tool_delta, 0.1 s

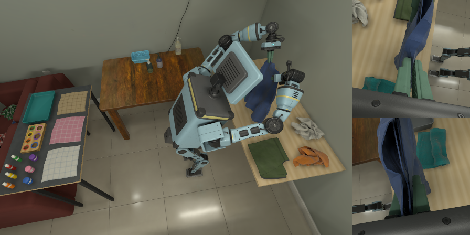R 633 930 918, -9 74 67, 99 -1 14, 7. L 615 874 1031, 8 82 -56, -99 0 -14, 5. Base. Camera 2207, -3 83 55, 100 4 0

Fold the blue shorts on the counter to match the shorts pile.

R500490498500500500499 L501510499500500500495 B500500500
